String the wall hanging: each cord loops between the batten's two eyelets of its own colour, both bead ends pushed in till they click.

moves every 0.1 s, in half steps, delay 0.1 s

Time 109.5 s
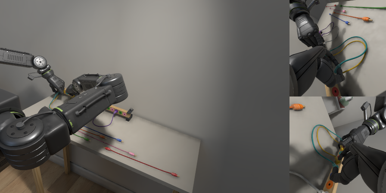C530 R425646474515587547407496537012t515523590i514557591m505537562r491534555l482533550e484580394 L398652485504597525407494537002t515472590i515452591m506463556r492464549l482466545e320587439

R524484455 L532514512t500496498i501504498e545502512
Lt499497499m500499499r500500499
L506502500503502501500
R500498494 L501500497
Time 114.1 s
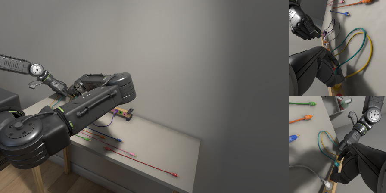C530 R429643467515587546407496537010t514523590i514556591m505537562r491534555l482533550e491576388 L403654486520588544407503537002t515472590i516452592m505464561r492466555l482468550e316591437

Lt499497500i500505499
L500498500t499497500i500505499
L501498504t500496500i501505499
L503500509t500496500
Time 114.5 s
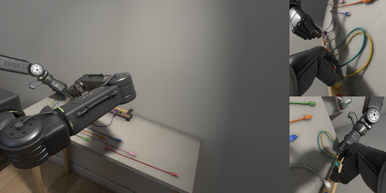C530 R429643467515587546407496537010t514523590i514556591m505537562r491534555l482533550e491576388 L403654486521588544407504537000t515469591i516456592m505464562r492466555l482468550e316592437

L507500513t500497499i500501499
L508500516t500493496i501507496m500500499r500500499l500500499
L509500518t501486491i502511492m500500497r500500497l501500498
L510498522t502482488i503515489
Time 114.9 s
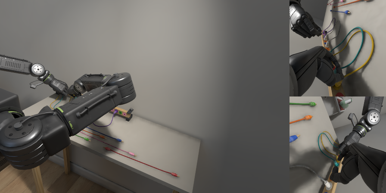C530 R429643467515587546407496537010t514523590i514556591m505537562r491534555l482533550e491576388 L404655488521588543407504537000t515469591i516458591m505464562r492466555l482467550e317593438

Lm500500497l501499498
Lm500500497r500500498l501500498
Lr500500498
Lm500500497r500500498l500500498
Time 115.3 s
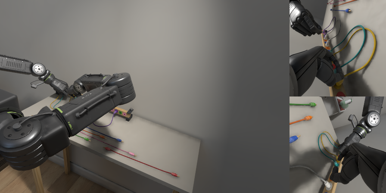C530 R429643467515587546407496537010t514523590i514556591m505537562r491534555l482533550e490576389 L404654488521588543407504536000t516469591i517458590m505464558r492466552l483467547e318593438

Lr500500498l500500498
Lm500500497r500500498
Lr500500498l500500498
L504498511t501483490
L501498504t500489493i501507494m500500501r500500501l500500501
L499498496t499500498i499495499m500500505r500500503l500499503
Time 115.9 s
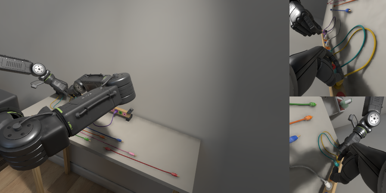C530 R429643467515587546407496537010t514523590i514556591m505537562r491534555l482533550e490576389 L404654488521588544407504536000t516469591i517458590m505464554r492466549l482467544e318593438

L497494492t499507500i498487501m500500507r500500506l500500504
R506500494500504500500 L497488484500500500500t498509501i497486502
R527498474498518501500 L498474471500496500500t498510501i497488502m500500502
R550498455496534501500 L504464456498488501500i499496501m500500502l500500501e488452496
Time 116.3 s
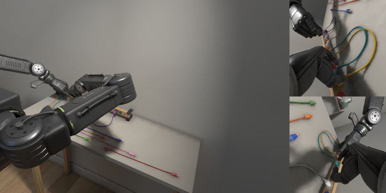C530 R430644467515588546408496538010t514523590i514556591m505537562r491534555l482533550e491576388 L404654488521587544407504536008t515475590i515445591m505464561r492466554l482467548e317592438

R570496441496546501500 L511460447499476503500t500501500r500500501l500500501e499420498
R580498438496552501500 L516466443497466503500t500499500i500502500l500500502e517402500
R582498437496554501500 L518474443494460502500e523414500
R579498440495552504500 L520482444492456501500t500499500
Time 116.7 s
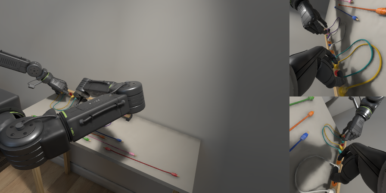C530 R442643458526589538420497560010t514523590i514556591m505537562r491534556l482533550e500579381 L405648480513588546403502522011t514478590i514444592m505464562r492466555l482467550e316581437

R573498442495550504500 L522488448492452501500
R576500439495550504500 L525490451494444500500
R587500433495556504500e538508440 L527490450496434499500
R595500426495562504500e538508434 L532488446495428498500
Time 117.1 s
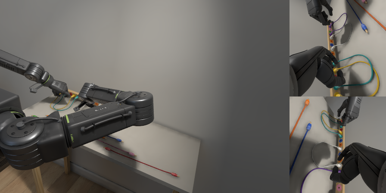C530 R455643447533590527442497581010t514523590i514556591m505537562r491534556l482533550e508582371 L408646471498590543400501494010t514477590i514444592m505464562r492466555l482467550e318578437

R599500420493566505500e537504430 L532488442494424496500
R599504420494566506500e532508429 L532494440492424496500e580508523
R599510420496566506500e528510431 L529500439492424496500e598496520
R597518421496566506500 L529510437492424496500e614480517
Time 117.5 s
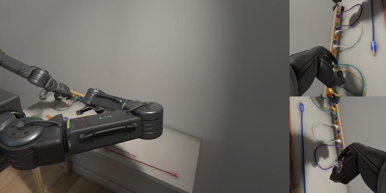C530 R472644434537592511476498597010t514523590i514556591m505537562r491534556l482533550e514583358 L413645461483592535412502452010t514477590i514444592m505464562r492466555l482467550e326582441

R595526422496566506500 L527516438492426496500e622468508
R591530427498564505500 L524522441495428498500e629456499
R582532433498558505500 L520522448495434498500e627446487
R571528443498550505500 L516520456497444497500e613444479
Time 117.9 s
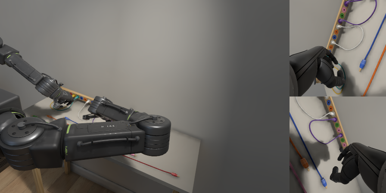C530 R488648421535594497513499599010t514523590i514556591m505537562r491534556l482533550e519586346 L418649450473594521440500420010t514477590i514444592m505464562r492466555l482467550e346578443

R555524453499540504500 L511516466499454496500e591452476
R535516468499528503500 L507510476499468496500e563468480
R517508483 L502506487
hold
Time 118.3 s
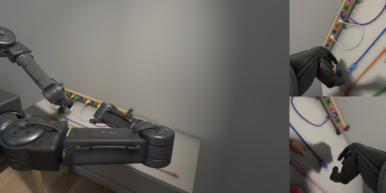C530 R497652414530595489535500594010t514523590i514556591m505537562r491534556l482533550e520588339 L420651445470595513462500408010t514477590i514444592m505464562r492466555l482467550e362569439

L497500499500498500500
R497498499
hold
hold
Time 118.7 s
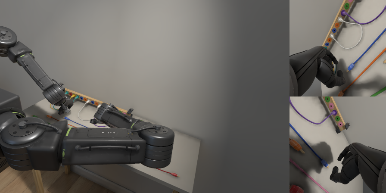C530 R498652413530595488536500593010t514523590i514556591m505537562r491534556l482533550e520588339 L420652444470595512463500407010t514477590i514444592m505464562r492466555l482467550e364569439

hold
R496498499
L496500499
R496498499
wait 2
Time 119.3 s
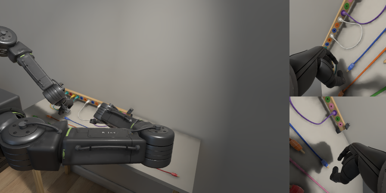C530 R497652413530595488536500593010t514523590i514556591m505537562r491534556l482533550e520588339 L420652444470595512463500407010t514477590i514444592m505464562r492466555l482467550e364569439

hold
R489516504502502499500 L505518496e520502495
R483532506502504499500 L513536493e539504490
R481546507 L514550493e543516491
R485548505500504500500t500501500i500497500 L511550494t500498500i500503500e536524494
